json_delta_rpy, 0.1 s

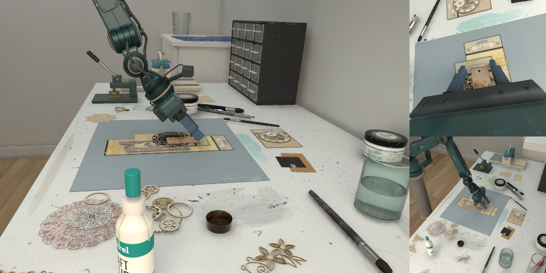R 595 21 30, 66 1 -75, 2 -100 0, 53. Camera 459 -712 296, 20 91 -35, 98 -20 4

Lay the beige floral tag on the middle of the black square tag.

{"arm": {"position": {"x": 0.1, "y": 0.2, "z": -2.6}}}
